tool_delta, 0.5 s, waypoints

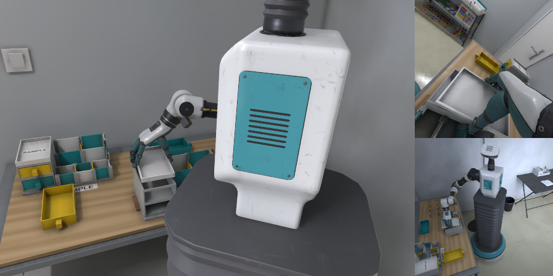R -163 533 885, -3 100 -1, -94 -3 -34, 96, tips 14 -14 122, 21 105 124, 4 102 126, -13 103 122, -28 98 105. Base. Camera 692, 2 44 90, 100 -3 0

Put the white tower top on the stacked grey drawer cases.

R516504511500501494492t500536506i499483504m500491501r500495501l500501499 B500500500
